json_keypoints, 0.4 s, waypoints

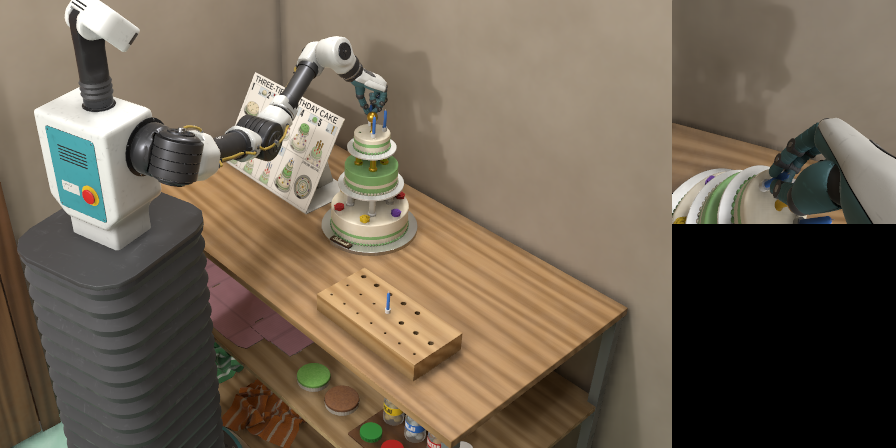R 707 -240 363, 5 1 -100, 81 -59 3, 0, tips 15 40 124, 24 54 125, 6 54 125, -10 41 61, -21 40 55. Base. Camera -1126 -1283 1443, 70 44 -57, 53 -85 0
{"arm": {"points": [701.3, -241.4, 482.7, 698.9, -234.6, 362.5, 715.0, -246.4, 363.2], "thumb": [15.1, 39.9, 124.3], "index": [23.7, 54.1, 125.3], "middle": [6.5, 53.6, 125.0], "ring": [-9.9, 41.0, 60.9], "little": [-21.3, 40.1, 55.2]}, "base": [0.0, 0.0, 0.000]}

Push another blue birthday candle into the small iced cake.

{"arm": {"points": [700.8, -241.4, 483.9, 692.5, -230.4, 363.5, 720.2, -250.6, 364.6], "thumb": [15.0, 32.6, 124.1], "index": [23.8, 61.6, 125.3], "middle": [6.5, 61.4, 125.0], "ring": [-9.8, 40.8, 64.4], "little": [-20.6, 38.7, 59.5]}}
